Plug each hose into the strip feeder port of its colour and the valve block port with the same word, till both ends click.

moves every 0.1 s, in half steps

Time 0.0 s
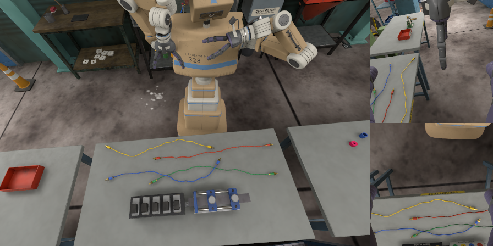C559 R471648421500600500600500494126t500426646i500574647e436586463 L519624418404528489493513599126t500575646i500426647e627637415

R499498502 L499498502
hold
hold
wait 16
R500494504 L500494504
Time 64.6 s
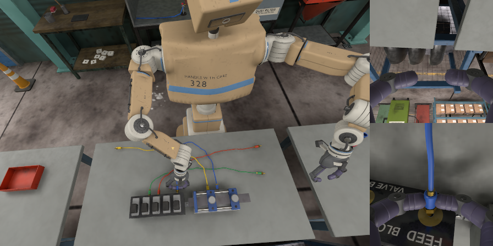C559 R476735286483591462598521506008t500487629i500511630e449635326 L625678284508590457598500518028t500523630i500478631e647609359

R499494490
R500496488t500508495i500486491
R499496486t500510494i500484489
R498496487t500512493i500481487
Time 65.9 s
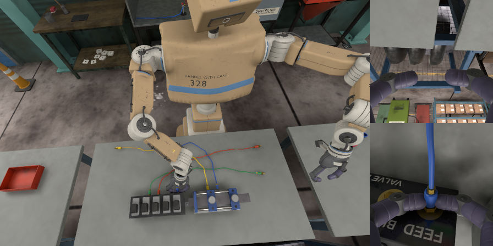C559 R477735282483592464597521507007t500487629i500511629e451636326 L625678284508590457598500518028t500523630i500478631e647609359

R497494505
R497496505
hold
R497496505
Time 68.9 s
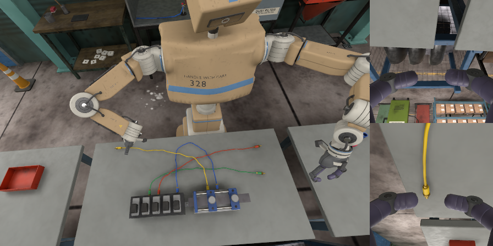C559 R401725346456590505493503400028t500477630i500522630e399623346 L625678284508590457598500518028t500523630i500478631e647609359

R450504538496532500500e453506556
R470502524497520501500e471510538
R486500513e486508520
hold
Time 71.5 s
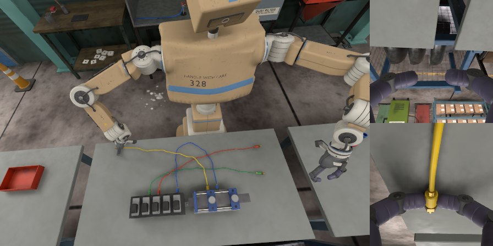C559 R383742348455589498504499400009t500487630i500513631e387633367 L625678284508590457598500518028t500523630i500478631e647609359

Rt500508494i500485490
Rt500515489i500476482
Rt500516488i500475480
Rt500517489i500474481
R502488501
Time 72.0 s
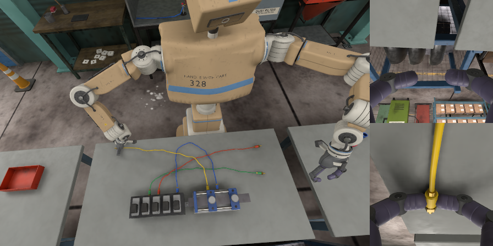C559 R383742348455590498504499400007t500488629i500512630e387633367 L625678284508590457598500518028t500523630i500478631e647609359

R503474499
R507452495500494500500i500473480
R516434484498484499500
R528424468498468496500
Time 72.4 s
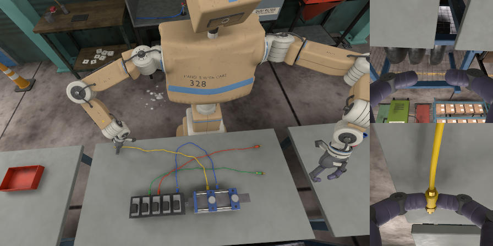C559 R384734346456590495509499400007t500488629i500512630e385629370 L625678284508590457598500518028t500523630i500478631e647609359

R543424451496454495500
R553436436496444495500
R561456427494438494500
R563480423495436493500
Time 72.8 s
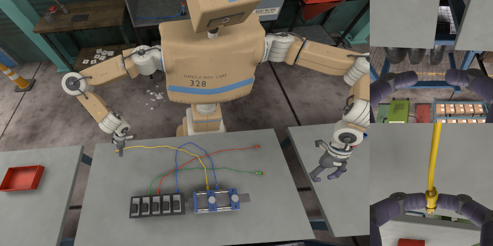C559 R395722334465591478544495410007t500488629i500512630e383625373 L625678284508590457598500518028t500523630i500478631e647609359

R565492420493434492500
R565500420493434492500
R565504420493434492500
R566508418493432492500e510506476
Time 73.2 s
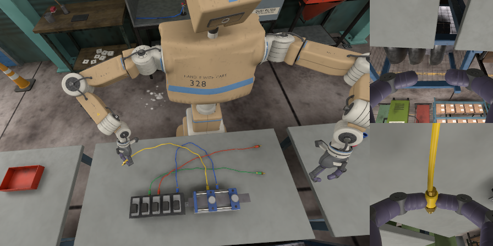C559 R408722317484591463579489439007t500488629i500511630e383626372 L625678284508590457598500518028t500523630i500478631e647609359

R566510418492432490500e513502466
R565516417492434490500e522512455
R562524414493436492500e528516444
R555532418493442492500
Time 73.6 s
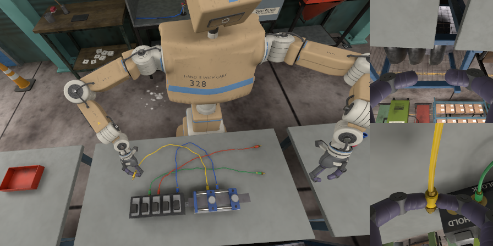C559 R422726300508590457597483481007t500488629i500511630e387628363 L625678284508590457598500518028t500523630i500478631e647609359

R539538430494454494500
R521538452496472495500
R508530470497484498500
R503518488
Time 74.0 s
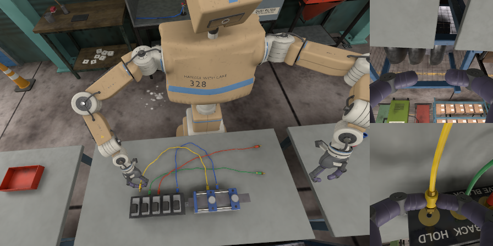C559 R428734288521588458598479505007t500488629i500511630e394633354 L625678284508590457598500518028t500523630i500478631e647609359

R502506497500498500500
hold
hold
R499498502
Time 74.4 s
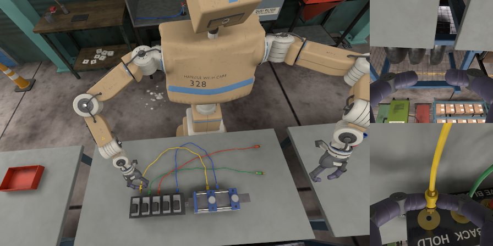C559 R428735287522588458598479506007t500488629i500511630e395633353 L625678284508590457598500518028t500523630i500478631e647609359

R498496499
R498496492500496500500
R497494485
R500496484
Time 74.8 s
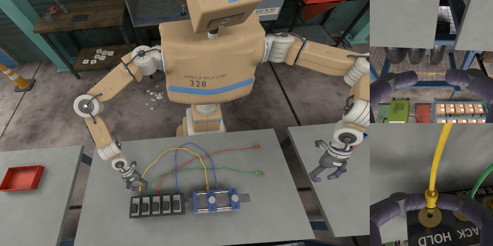C559 R428734285522588459597479508007t500488629i500511630e396634352 L625678284508590457598500518028t500523630i500478631e647609359

R501496487
R502498489
R501496491
R501496491502500501500
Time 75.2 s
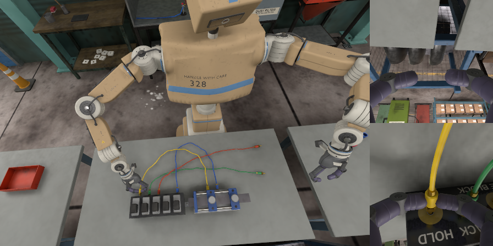C559 R428735282522588459597479508007t500488629i500512630e397634350 L625678284508590457598500518028t500523630i500478631e647609359

R501494491
R502494489502500501500
R501496487
R500494484
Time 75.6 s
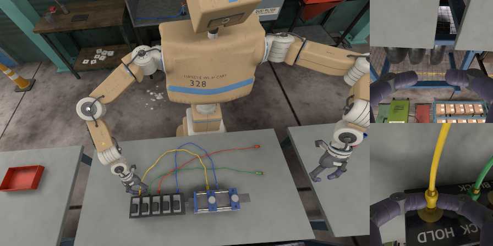C559 R428735281522589461598479508007t500488629i500512630e399634349 L625678284508590457598500518028t500523630i500478631e647609359

R499494486
R500494484
R500494479
R501492478
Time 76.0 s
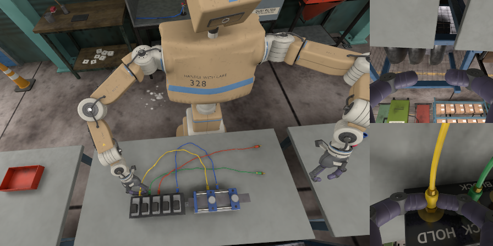C559 R428735279522589461598480508007t500488629i500512630e400635347 L625678284508590457598500518028t500523630i500478631e647610359

R501492478
hold
hold
hold
R500492493
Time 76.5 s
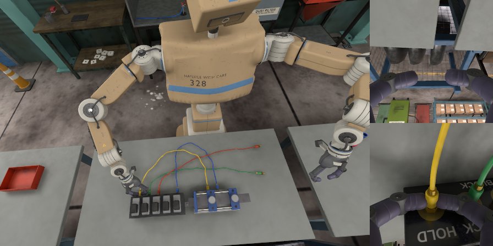C559 R428735279522590461598480508007t500488629i500512630e401635347 L625678284508590457598500518028t500523630i500478631e647610359

R500492500
R500492504
R500494504
R500494504
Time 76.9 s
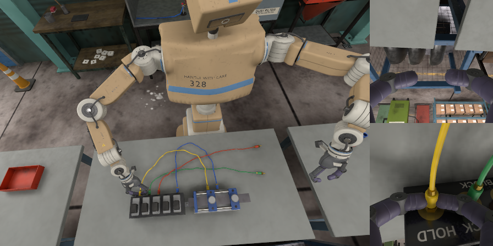C559 R428735279522589460598480508007t500488629i500512631e400635348 L625678284508590457598500518028t500523630i500478631e647610359

hold
hold
Rt500513491i500479485
R499494502t500505497i500492496
R499492502t500499500i500501500
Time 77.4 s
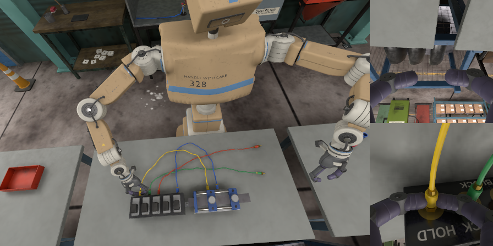C559 R428734279522589460598479508008t500488629i500512631e400635348 L625678284508590457598500518028t500523630i500478631e647609359

R500490504t500497500i500503500
R498482508t500495500i500504500
R496470514t500498500i500502500
R495452525499502502500t500493500i500508500
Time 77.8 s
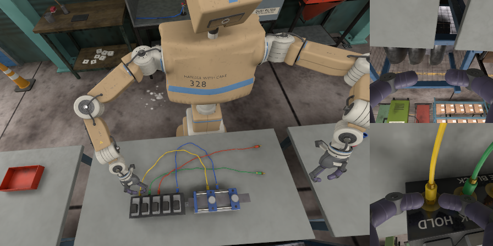C559 R428730281522589460598480507015t500484630i500516631e397632350 L625678284508590457598500518028t500523630i500478631e647609359

R497438537500504504500
R508436562500510512500e469460533
R520446581499516518500e477466528
R528462583499516522500
